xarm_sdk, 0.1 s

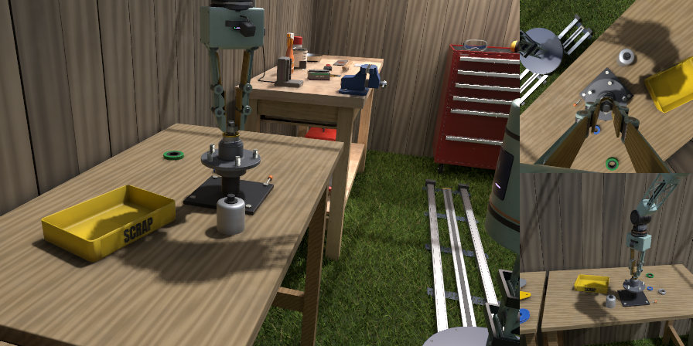R 769 258 190, 0 0 -100, 79 61 0, 29. Base. Camera 423 1234 460, 25 -90 -36, -96 -28 3
arm.set_servo_cartesian([768.8, 257.9, 189.9, -179.9, 0.0, 127.9])
arm.set_gripper_position(139)
base.move(0.0, 0.0, 0.0)

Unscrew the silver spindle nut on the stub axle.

arm.set_servo_cartesian([768.9, 257.8, 189.6, -179.9, 0.0, 148.9])
arm.set_gripper_position(5)
base.move(0.0, -0.2, 0.0)
